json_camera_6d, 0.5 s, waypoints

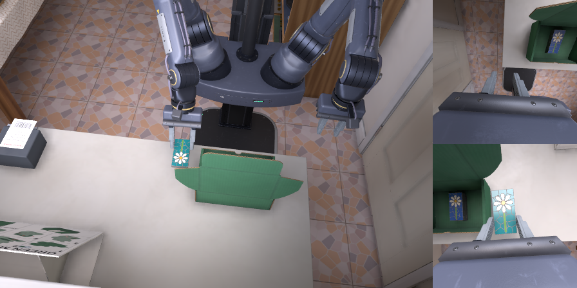R -105 1 1080, -8 85 52, -100 -8 -2, 49. L 312 -38 983, -5 56 83, -99 -14 3, 36. Base. Camera 1790, 5 -57 -82
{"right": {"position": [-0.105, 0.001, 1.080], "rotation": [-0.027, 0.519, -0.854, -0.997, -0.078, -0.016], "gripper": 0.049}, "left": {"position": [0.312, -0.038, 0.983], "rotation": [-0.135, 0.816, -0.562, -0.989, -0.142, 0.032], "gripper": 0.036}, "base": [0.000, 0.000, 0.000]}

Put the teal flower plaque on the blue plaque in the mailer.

{"right": {"position": [0.058, 0.045, 1.074], "rotation": [-0.075, 0.517, -0.853, -0.993, -0.113, 0.019], "gripper": 0.040}, "left": {"position": [0.313, -0.038, 0.983], "rotation": [-0.135, 0.816, -0.563, -0.989, -0.142, 0.031], "gripper": 0.036}, "base": [0.000, 0.000, 0.000]}
